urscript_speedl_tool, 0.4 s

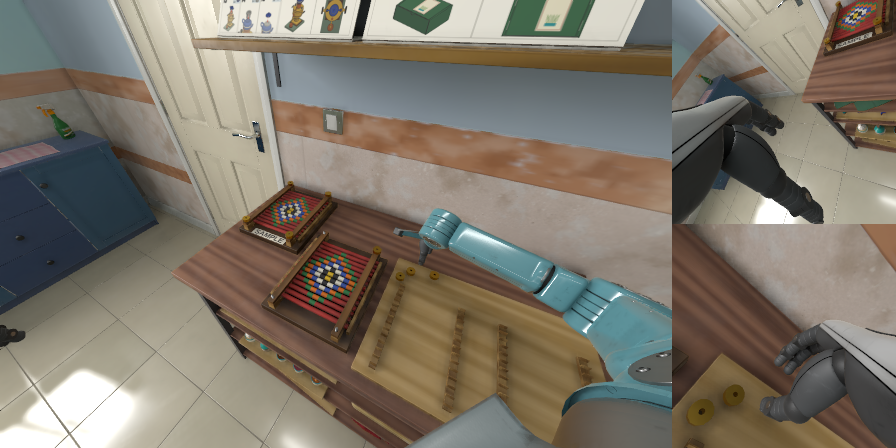R 267 531 471, 0 100 0, 53 0 85, 42, tips 15 19 124, 24 75 125, 6 75 125. L -430 328 87, 0 100 0, 37 0 -93, 96, tips 15 12 123, 21 -106 124, 4 -106 125. Base. Head -22 41. Camera 1432, 0 65 76, 100 0 0

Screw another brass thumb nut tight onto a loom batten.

speedl(in_tool([-0.101, 0.023, 0.091, 0.00, 0.00, 0.04]), a=5) # right
rq_move(144) # right
set_thumb([0.000, 0.000, 0.000]) # right
set_index([0.000, 0.000, 0.000]) # right
set_middle([0.000, 0.000, 0.000]) # right
speedl(in_tool([0.000, 0.000, 0.000, 0.00, 0.00, 0.00]), a=5) # left
rq_move(0) # left
set_thumb([0.000, 0.000, 0.000]) # left
set_index([0.000, 0.000, 0.000]) # left
set_middle([0.000, 0.000, 0.000]) # left
set_base([0.000, 0.000, 0.000])
set_head([0.00, 0.00])
